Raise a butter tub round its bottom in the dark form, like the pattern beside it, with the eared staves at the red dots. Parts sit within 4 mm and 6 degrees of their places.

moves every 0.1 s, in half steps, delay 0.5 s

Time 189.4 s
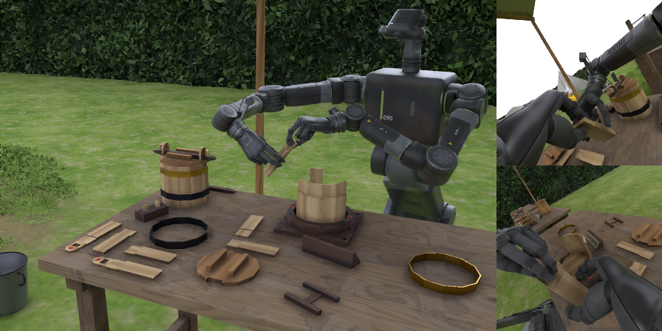C518 R524614625576560525520515403054t515512625i524581625m506582626r490541561l478540557e523577701 L536602626435576495572564526003t515465624i524446625m507446625r490459557l479460552e646610592

R496484512499500512500 L500510462497506472500
R506490518497502513500r500501501 L492506448496508466500
R509488512496502512500r500500501 L483500438496508466500
R508490506r500500501 L480496426498508468500
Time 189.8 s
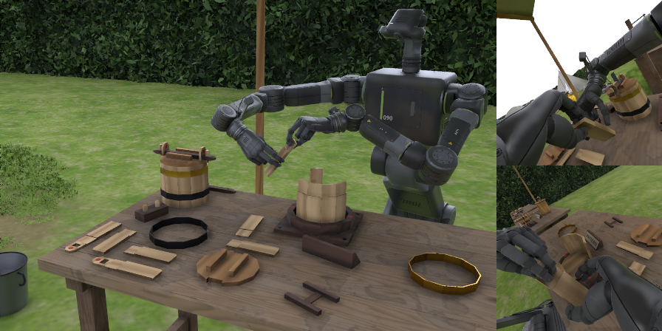C518 R523613625576560525520515403054t515512625i524581625m506582626r490539564l479539559e523577699 L536602626436577495573563526003t515465624i524446625m507446625r490459557l478459551e645610592

L480494418498508468500
L484490414498508468500
R503498500 L489490420498508468500
L497496429499508466500
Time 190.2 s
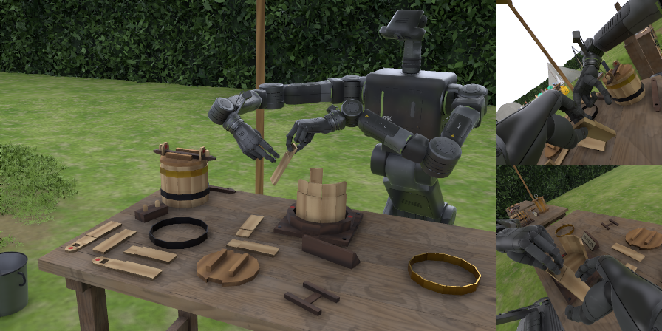C518 R520610626572565524518515403054t515512625i524581625m506582626r490540565l479539559e522574701 L536605619451587495585548522003t515465624i524446625m507446625r490458556l478458551e644600587

L503504444499508469500
L506504467499506482500
hold
hold
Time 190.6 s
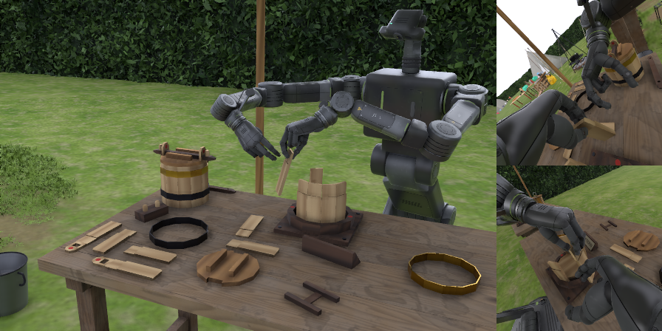C518 R520609626571567523517515403054t515512625i524581625m506582626r490540566l479539559e522574704 L532605602473596496595527516003t515465624i524446625m507446625r490458556l478458551e641587585

hold
hold
L503512505495498493500
L504524508491496485500e483480515
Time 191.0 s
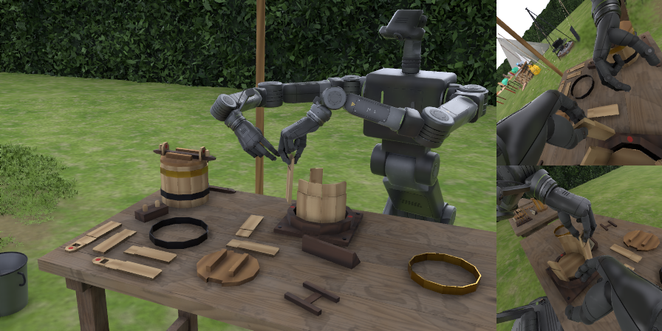C518 R520609626571567523517515403054t515512625i524581625m506582626r490540566l479539559e522574704 L532606590494600496599507511003t515465624i524446625m507446625r490458556l478458551e636579587

L508524506491496488500e489478507
L513518503497498495500e500488497
L517516501
L517512501
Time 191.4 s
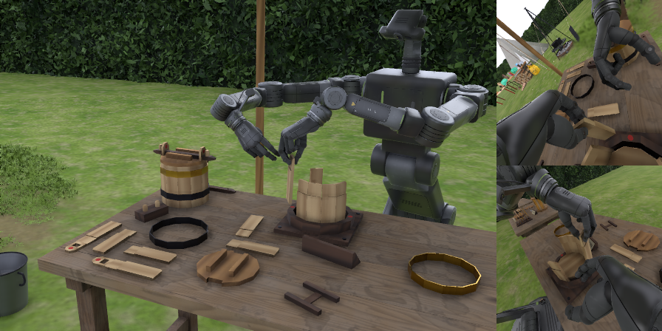C518 R520609626571567523517515403054t515512625i524581625m506582626r490540566l479539559e522574704 L533606590494600496599507511003t515465624i524446625m507446625r490458556l478458551e635579588

L516514502
L515514504
L512516501
L506516499
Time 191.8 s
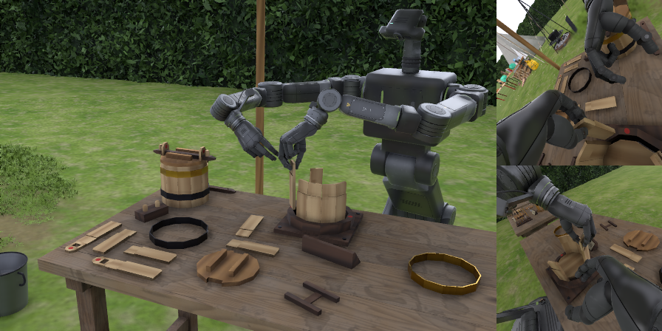C518 R520609627571567523517515403054t515512625i524581625m506582626r490540566l479539559e522574704 L534611591501600491599500513003t515465624i524446625m507446625r490458556l478458551e635576588

L506514499500500503500
L507508501501500506500
L510506500499500507500
L510504500499500507500
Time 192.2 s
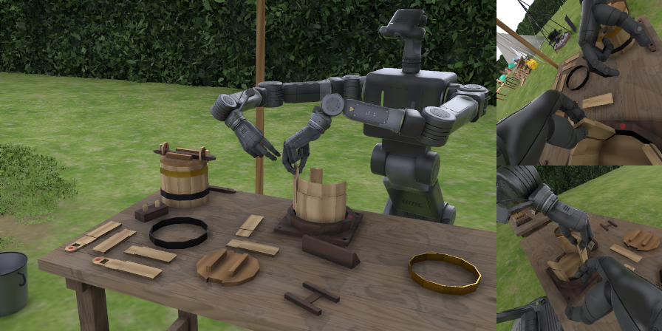C518 R520609626571567523517515403054t515512625i524581625m506582626r490540566l479539559e522574704 L537614591501600492599500512004t515465624i524446625m507446625r490458556l478458551e638579586

L507500501499500504500
hold
hold
hold
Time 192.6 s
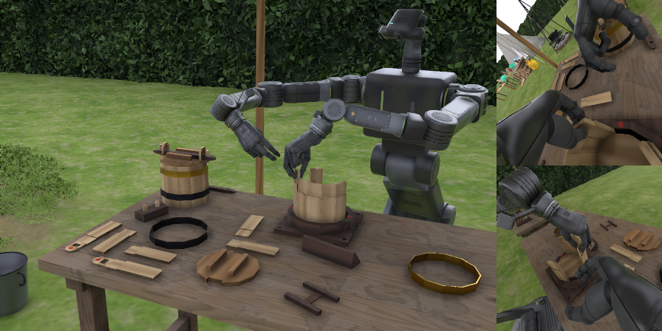C518 R520609626571567523517515403054t515512625i524581625m506582626r490540566l479539559e522574704 L537617591499600492599502513004t515465624i524446625m507446625r490458556l478458551e639581585

hold
R504492498513494505500 L503510500
R504486498530490511500 L501522498498500499500t501492497i499503499m499504498r500499500
R508478496537488514500 L502524497t500497499i500501499m500501499
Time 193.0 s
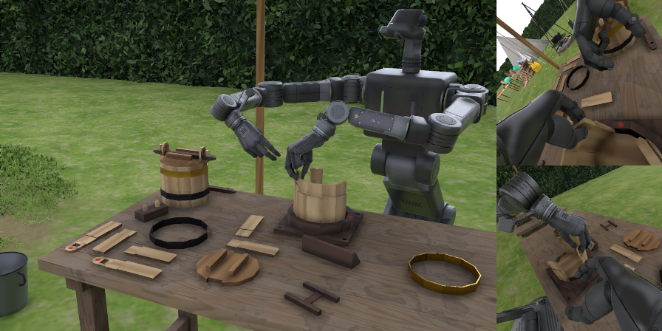C518 R520609626571567523517515403054t515512625i524581625m506582626r490540566l479539559e522574704 L538618591496600491599505512004t515465624i524446625m507446625r490458556l478458551e641583584

R508476499537488514500 L504514498t500501500i500499500m500499500r500501500
R510470503534488514500 L504506501t500501500i500499500m500499500r500501500
R511462506536488516500 Lt500502500i500498500m500498500
R511452509536488516500e527454437 Lt500502500i500497500m500498500
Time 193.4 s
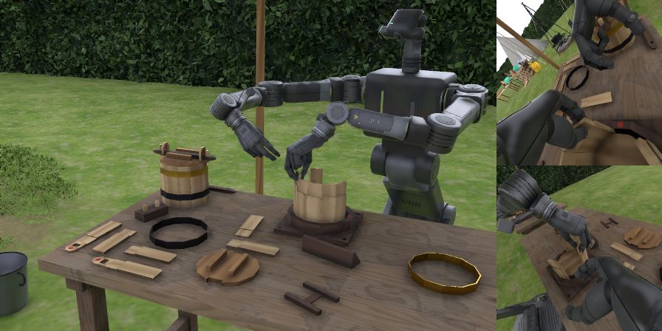C518 R520608627567567531520524405054t515512625i524581625m506582626r490540566l479539559e523571699 L538620591497600491599504512004t515465624i524446625m507446625r490458556l478458551e641584584

R509444507533488516500 L502492501t500505500i500493500m500493500r500500501l500501501
R503440505514488514500 L503470500t500505500i500492500m500492500r500502503
R498448503496490512500 L506444499502500501500t500503500r500501506l501502505
R493472502476494504500 L520426500507500508500r500501504l501501503e518470481
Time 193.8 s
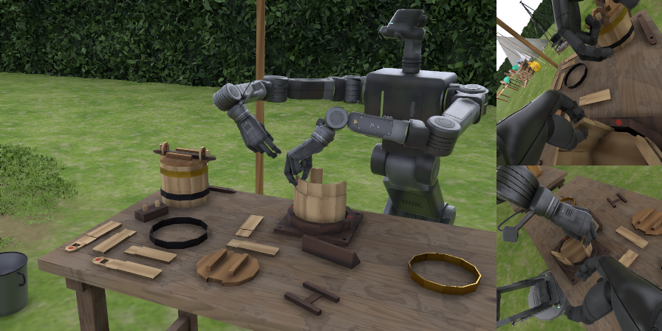C518 R521602628557562553523550417054t515512625i524581625m506582626r490540566l479539559e527564687 L538623591497600491599504512007t515467624i524444625m507444625r490458556l478458551e641585584

R490496500467498497500 L535422497510500513500r500500503l501501506e540476468
R491508498462502490500 L550422491510498513500m499499500r500500502
R494510495460502489500 L558426487510498510500r500500502l500501504
R496508499460502489500 L565448485r500500502
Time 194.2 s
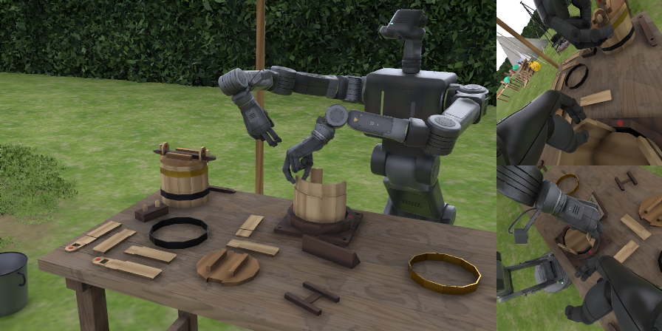C518 R521592629547559565524563426054t515512625i524581625m506582626r490540566l479539559e531557681 L538619590497600491599504513019t515471624i524437625m507437625r490460558l478459552e641584584

R497504500460502489500 L563478481501500498500r500500502
R498502503461502488500 L546514480494500488500r500500502
R498500503463502489500 L524538483489500481500
R499500502478502493500 L507532491490500484500
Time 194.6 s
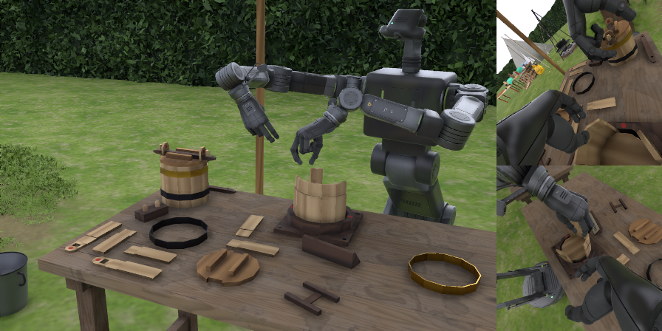C518 R518593628549573548526540412054t515512625i524581625m506582626r490540566l479539559e526558691 L547602590488599497598512514021t515472624i524435625m506435625r490460563l479461559e650578577

R502498501491502498500
hold
R506496499500500500500
hold
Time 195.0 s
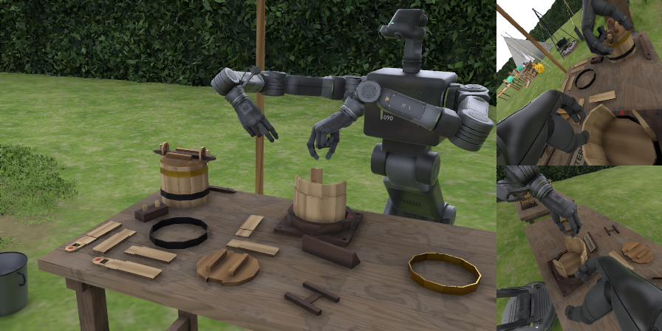C518 R517594627556579526528512405054t515512625i524581625m506582626r490540566l479539559e523564701 L556603586495600494599506514021t515472624i524435625m506435625r490460565l478461560e656578574

hold
B500497503
R503498502 B500489513
B501479527
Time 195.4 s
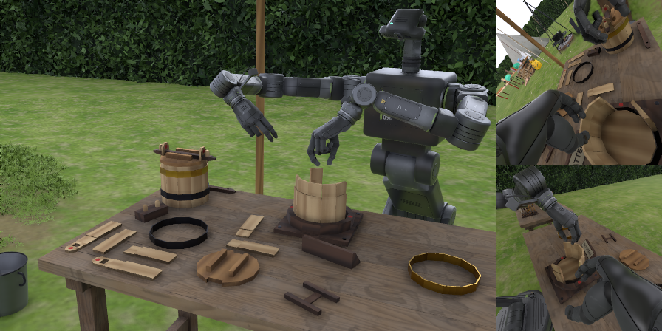C518 R517594627557579522527508404054t515512625i524581625m506582626r490540566l479539559e522565703 L556605585498600492599503514021t515472624i524435625m506435625r490460566l478461560e656578574

B501468541
B502459553
B503452562
B503447567
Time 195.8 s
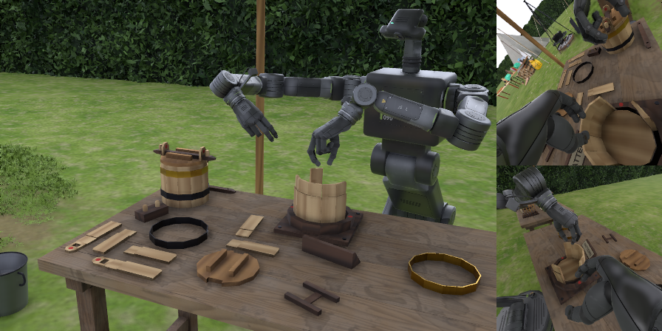C518 R517594626557579523528508404054t515512625i524581625m506582626r490540566l479539559e522565703 L556605585498600492599504514021t515472624i524435625m506435625r490460566l478461560e655578574

B503445571
B504446570
L506498499 B504447568
B503452562
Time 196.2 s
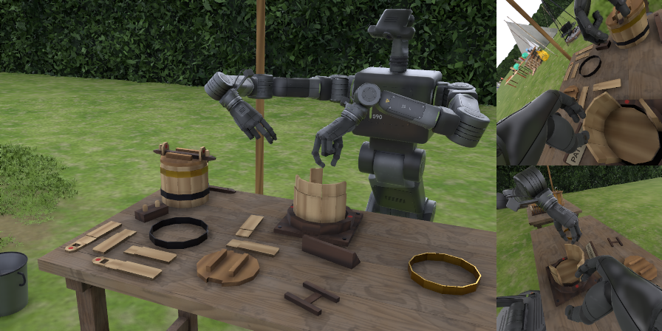C518 R514594616553579532543508410054t515512625i524581625m506582626r490540566l479539559e506565691 L559605581499600492595504530021t515472624i524435625m506435625r490460566l478461560e659578587

B502459554
B502467542
B501478528
B500489515
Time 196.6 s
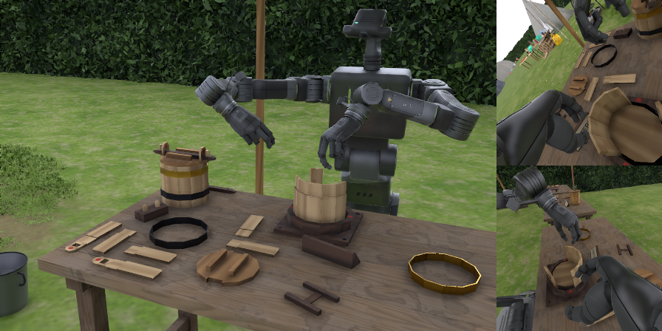C518 R511594602545579542561508421054t515512625i524581625m506582626r490540566l479539559e488565674 L563605577501600492587503549021t515472624i524435625m506435625r490460566l478461560e660578604

hold
hold
hold
hold
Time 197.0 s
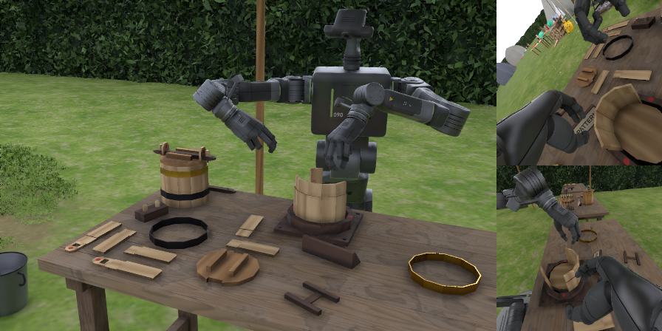C518 R511594592539579548571508430054t515512625i524581625m506582626r490540566l479539559e479565660 L566605575502600492580503560021t515472624i524435625m506435625r490460566l478461560e659578614

hold
hold
hold
hold
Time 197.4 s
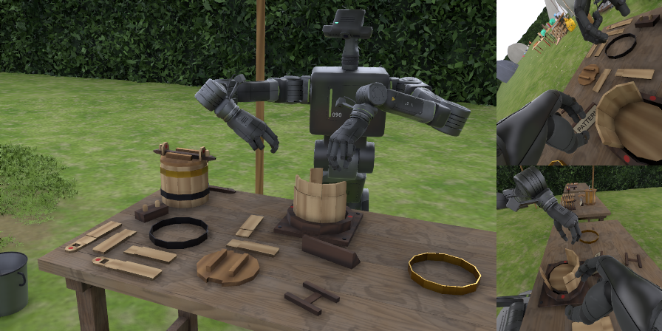C518 R513593592538579548571508430054t515512625i524581625m506582626r490540566l479539559e479565660 L568605575502600492579504561021t515472624i524435625m506435625r490460566l478461560e659578615

R497500500496486502500
R488506499492472501500
R480508497490466503500
R471506498489466504500
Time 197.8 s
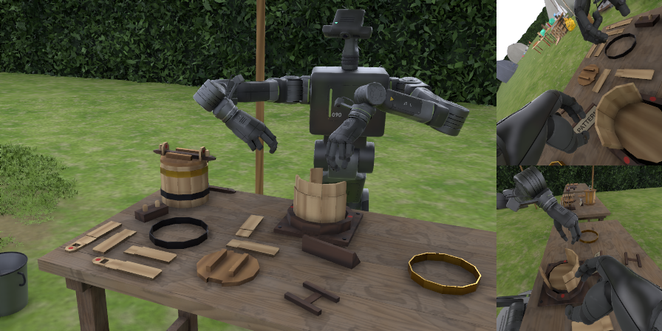C518 R512594592539579548571508430054t515512625i524581625m506582626r490540566l479539559e479565660 L567605575502600492579503561021t515472624i524435625m506435625r490460566l478461560e658578614

R464506497487466507500
R460512499485468509500
R463528499481470511500
R470546499479474514500
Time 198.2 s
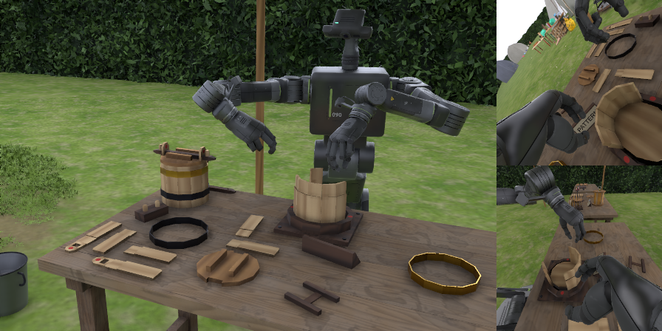C518 R510595591532581550579506439054t515512625i524581625m506582626r490540566l479539559e482565657 L567605575502600492579503561021t515472624i524435625m506435625r490460566l478461560e659578615

R482570501476478514500
R492588501475484513500e452532536 L500498503
R506594502473490509500e445536548
R516596502471494508500e448540550
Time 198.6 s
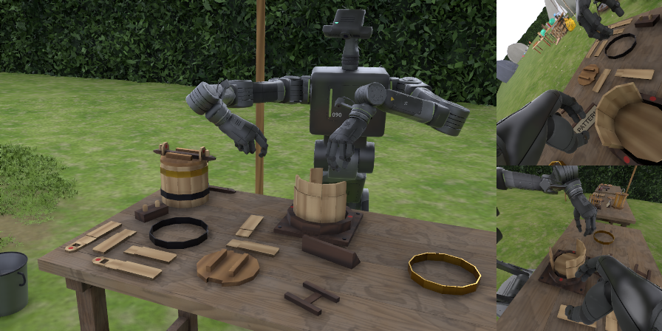C518 R501598590517587547591505459054t515512625i524581625m506582626r490540566l479539559e492564647 L567605575502600492579503561021t515472624i524435625m506435625r490460566l478461560e659578615

R523598503469500507500e450544554
R526592503469504504500e457542555
R522582504466506501500e460540555
R515564504467508500500e465534554
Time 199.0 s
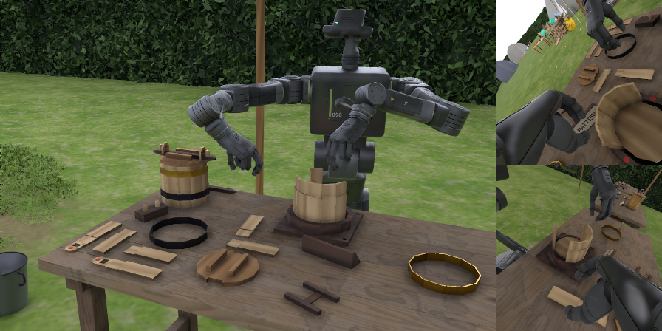C518 R497617588502595531596507471054t515512625i524581625m506582626r490540566l479539559e486570652 L567605575502600492579503561021t515472624i524435625m506435625r490460566l478461560e658578615

R509538505478506498500e479522537
hold
hold
hold
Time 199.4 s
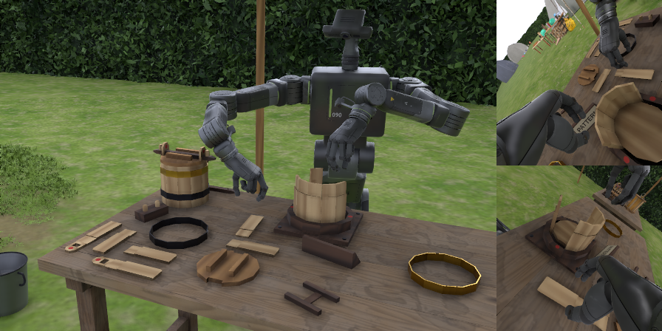C518 R501635588499599513595505470054t515512625i524581625m506582626r490540566l479539559e478577661 L567605575502600492579503561021t515472624i524435625m506435625r490460566l478461560e659578615

hold
R502534501
R502568504
R502572504
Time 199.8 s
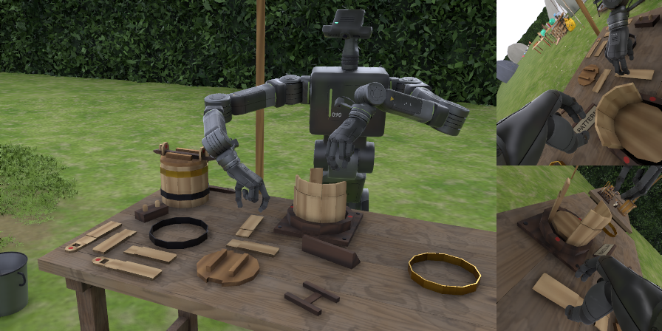C518 R502642588500600500594500467054t515512625i524581625m506582626r490540566l479539559e473581668 L567605575502600492579503561021t515472624i524435625m506435625r490460566l478461560e659578615

R502550501t500503500i500497500m500497500
R503530500t500508500i500492500m500491500
R502518501t500512500i500488500m500488500
R502506501t499511500i500489500m500488500
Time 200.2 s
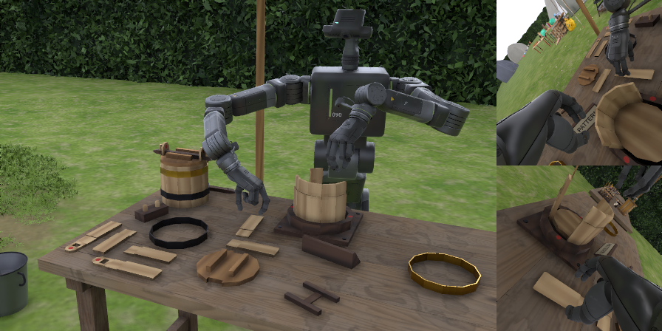C518 R502649588500600500594500467054t515512625i524581625m506582626r490540566l479539559e474584668 L567605575502600492579503561021t515472624i524435625m506435625r490460566l478461560e659578615

Rt499503500i500499500m500498500
Rt500505499i499499499m500499499r500500499
R502504504500500500500t500509498i499497499m500497498r500500497l500501498
Rt500512497i499494499m500495498l501500497
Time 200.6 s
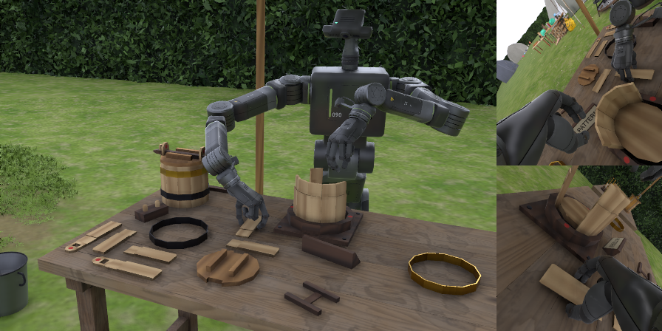C518 R502657588500600500594500467044t516517625i524576626m506576626r490540566l479539559e476588667 L567605575502600492579503561021t515472624i524435625m506435625r490460566l478461560e659578615

R503500502r500500497l501500497
R503480502t500512498i499494499m500494499r500500497l501501498e496486502
R503462502t501512498r500500497l501500498
R502454501r500500497l500500498
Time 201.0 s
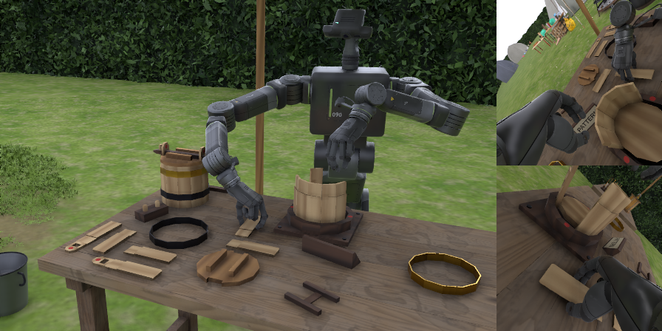C518 R502657588500600500594500467040t516518625i524573625m506572626r490540566l479539559e476589667 L567605575502600492579503561021t515472624i524435625m506435625r490460566l478461560e658578615

R503464502r500500497l500500498
R503478502
Rr500501498l500501498
hold
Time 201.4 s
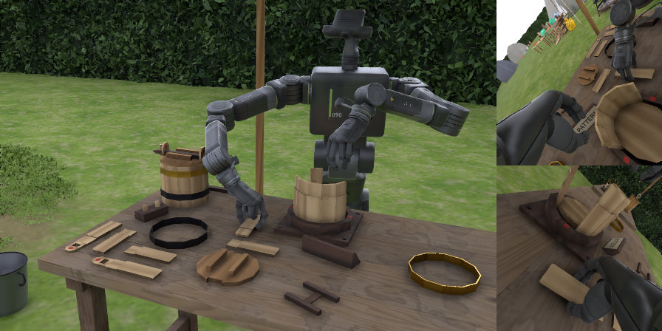C518 R502655588500600500594500467038t515519624i524572625m506572625r490540562l479540556e476588667 L567605575502600492579503561021t515472624i524435625m506435625r490460566l478461560e658578614

hold
Ri500494499r500501499l500501499
R509476512493500502500 L496490505505494504500
R519442530481496508500 L487478510514482508500
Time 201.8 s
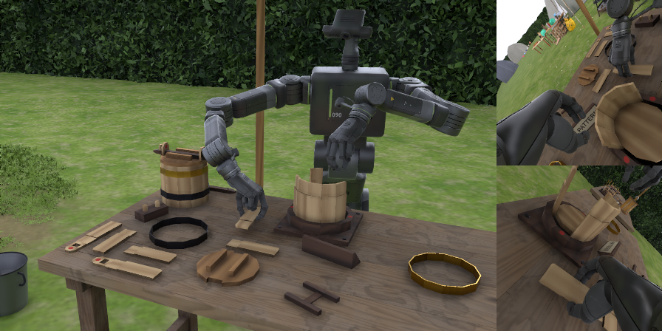C518 R502649588500600500594500467038t515519624i523572625m506572626r490540559l479540553e474585668 L567605575502600492579503561021t515472624i524435625m506435625r490460566l478461560e659578614

R527416549471494511500r499501499 L478464516520474510500
R536414561470490509500 L472454519523472510500
R541418565471488508500e466464582 L467448520523470510500
R542424566471486508500 L463448522521468509500
R540432562470484509500 L459452523522468507500
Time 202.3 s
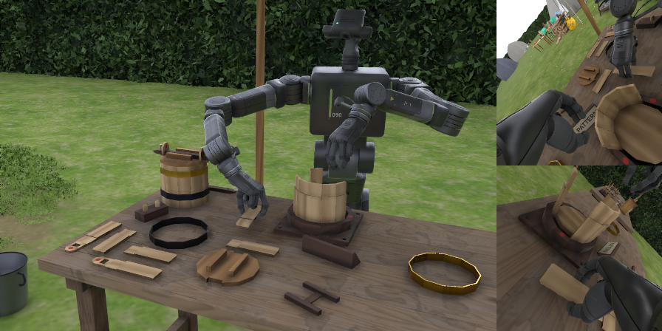C518 R504644590498600494595500468038t515519624i524572625m506572626r490541557l478541552e471582673 L565603575499600497575503566021t515472624i524435625m506435625r490460566l478461560e657577614

R537442557471482511500 L458456528522470507500
R533450549471480511500 L457464532522470507500
R531458542471480511500 L456472537523470506500
R526466535471480511500 L456484539523470506500
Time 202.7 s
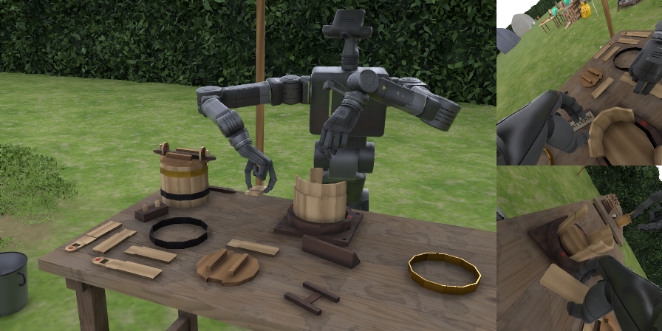C518 R509629600493596475596500474038t515519624i524572625m506572626r490542556l478542551e464577686 L559595579492599510562497578021t515472624i524435625m506435625r490460566l478461560e651574614

R521472529474478510500 L458492541522470504500e461474510
R519478525473478512500 L461502540523470503500e469466511
R517482521473478512500 L464506540525470504500e474462510
R514486518473478512500 L466512540525470504500e474468510
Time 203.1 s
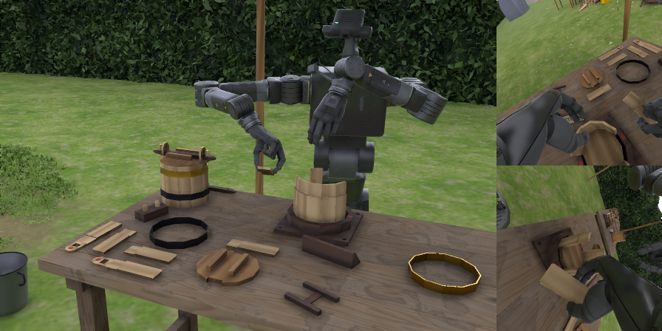C518 R517617612491587451599504488038t516519624i524572625m506572626r490542556l478542551e460572703 L548586586483595525541484590021t515472624i524435625m506435625r490460566l478461560e638567615

R512488514475478513500 L470514535526470503500e476470511
R510486513475478513500 L472512532526472503500e477466513
R509488512475478513500 L479510527526472503500e486470512
R507492511480482512500 L487506520522478502500e485480509
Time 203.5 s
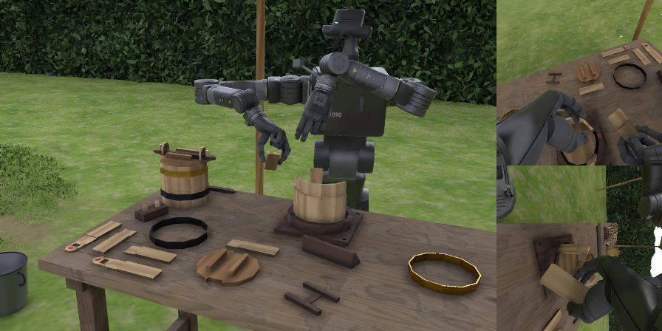C518 R520612616493574433599511502038t516519624i524572625m506572626r490542556l478542551e460572710 L538586595473589536522469593021t515472624i524435625m506435625r490460566l478461560e631562617

R505494507 Le491490505
hold
hold
R503500500500500500500
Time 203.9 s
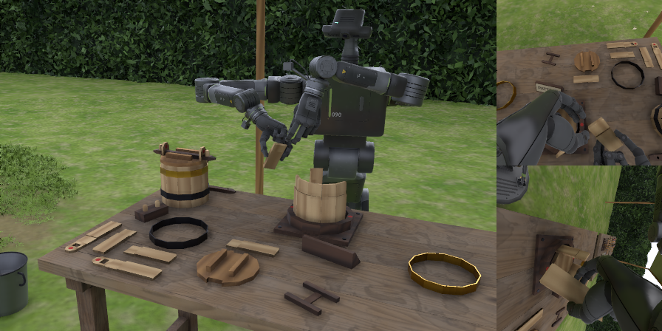C518 R522609618499560420597521514038t516519624i524572625m506572626r490542556l478542551e460571716 L532589602463581545504453588021t515472624i524435625m506435625r490460566l478461560e627555619

hold
L500500503
L495516513502498501500e499500502
L489532524503498502500t500497500i500502500m500503500e499498502
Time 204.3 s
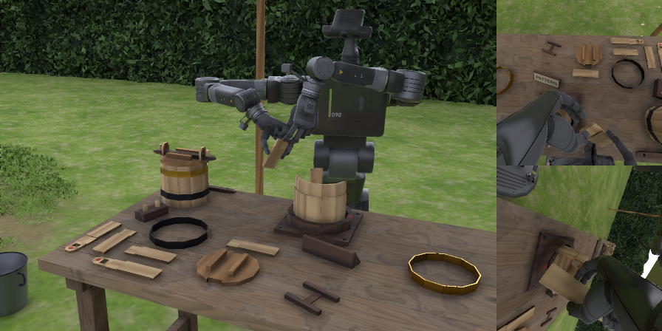C518 R522608619500557418595525517038t516519624i524572625m506572626r490542556l478542551e460571717 L531589603460579547500449586021t515472624i524435625m506435625r490460566l478461560e626554620

L489534524t500495500i500504500m500505500e496500502
L491524518m500505500e493504502
L496512512t500496500i500504500m500505500e492508501
L499506507t500496500i500504500m500505500e494508501
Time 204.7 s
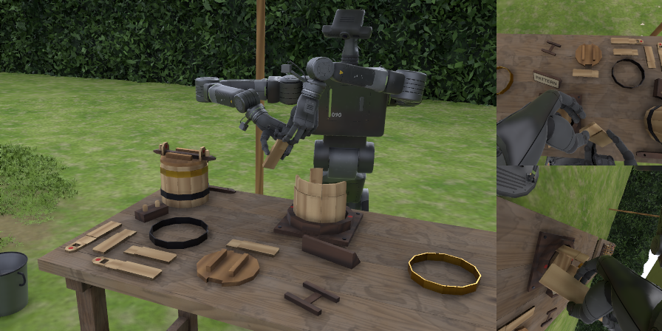C518 R522608619500557418595525517038t516519624i524572625m506572626r490542556l478542551e460571717 L530590603460579547500449586021t515472624i524435625m506435625r490460566l478461560e626554620

Lt500496500i500504500m500505500e494504501
Lt500496500i500504500m500505500
Lt500501500i500504500m500501499
Li500505500m500500499
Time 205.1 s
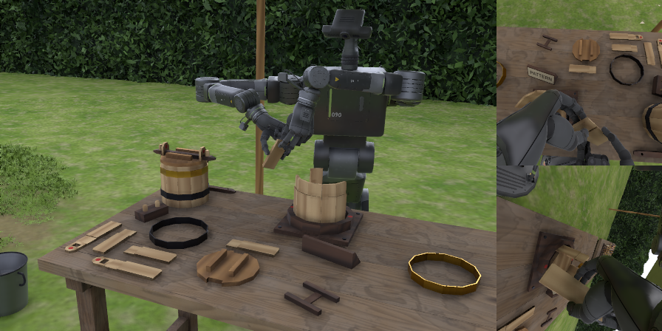C518 R522609619500557418595525517038t516519624i524572625m506572626r490542556l478542551e460571717 L528596607459578548500447585013t515467624i524439625m506440625r490460566l478461560e626554620

Lt500496499i499500500m500503499
Rt501509499i499495499m499495498r500501499 Lt501489497i499501499m500505498r500500499l501500499
Rt500503500i500498500m500498500r500501500 Lt501486496i499503498m500506498r500500497l501500497
Rt500499500i500501500m500501500r500499500 Lm500506497
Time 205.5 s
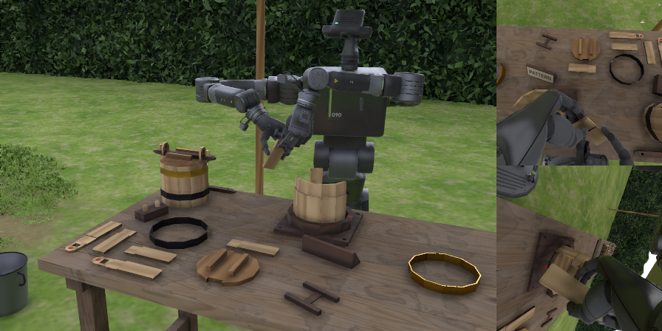C518 R522609619500557418595525517038t516519624i524572625m506572626r490542556l478542551e460571717 L527597607459578548500447585006t515465625i524444625m506444626r490460566l478461560e625555620

Rt500499500i500502500m500502500r500499500 Li499505498r500500497l501500497
Rt500499500i500502500m500502500 Lm499507497r500500497l501500497
Rt500498500i500503500m500503500
Rt500495500i500507500m500507500r500500501l500499501 Lr500500497l500500498
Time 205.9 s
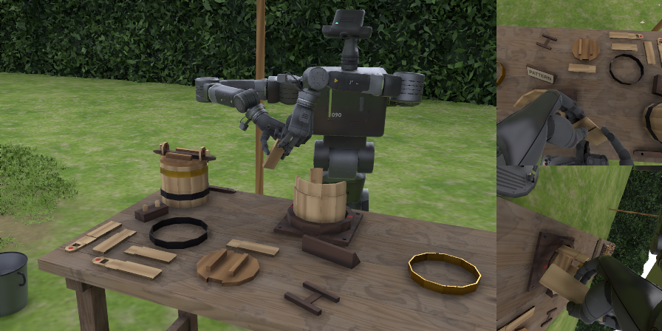C518 R522608619500557418595525517039t516518624i524572625m506572625r490542556l478542551e460571717 L527597607459578548500447585004t515464624i524444625m506445625r490460565l479461559e625555620

Rt500494500i500507500m500507500r500499504l500498504
Rt500497500l500499503 Lr500499497l500499498
Rr500499506l501498503
Rt499501500l501498503
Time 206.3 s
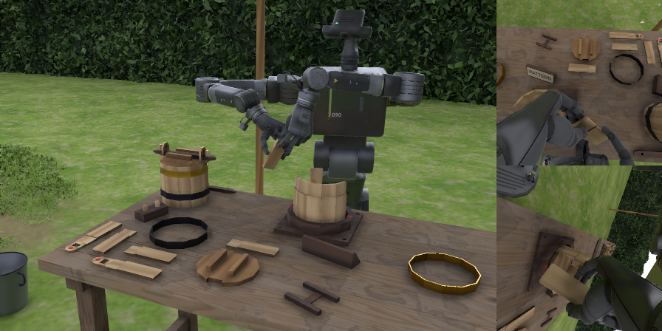C518 R522608619500557418595525517043t516516624i524574626m506574626r490542556l478542551e460571717 L527597607459578548500447585003t515463624i524445625m506445625r490460561l480461555e625555620

Rr500500504 Lr499499499l500499499
R502496504r500500502 L503498500
R504484521r500500502l501500501 L505504497494502501500
R503472535501502498500 L511510493487506500500r500498499l500499499
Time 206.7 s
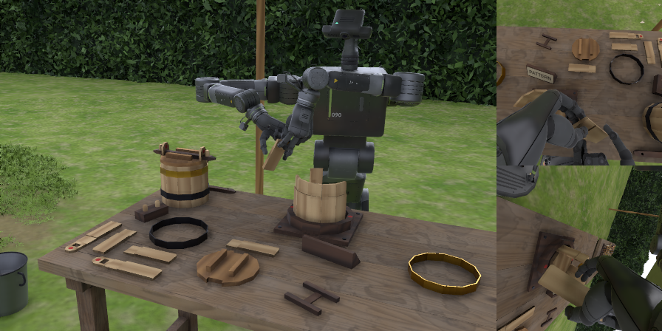C518 R522608619500557418595525517055t516511624i524581626m506581626r490540561l478540555e460571717 L527597607459578548500447585003t515464624i524445625m506445625r491460558l479460553e625555620

R499474527511510493500l500501501 L521516496478512498500
R496484505520518488500 L528518504473516499500
R494490488524522483500l500501501 L538516517470518497500
R494490482525524481500 L545510530470518497500e544470496
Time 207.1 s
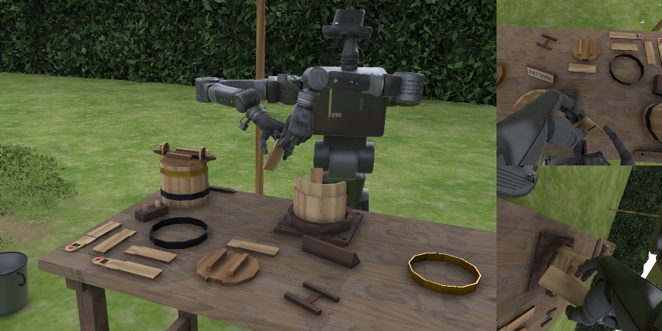C518 R522607620500557418595525517054t515512624i524581626m506581626r490540565l479538558e460571718 L527597607460578547500448586003t515464624i524445625m506445625r490459557l479459552e626555620

R490488484524526483500 L555500543470520497500e548466497
R489486489521528483500 L566494549469520494500e548464500
R487488490521530483500 L577492548471520492500e556468500
R488486493520532485500 L586488540471520492500e560464504
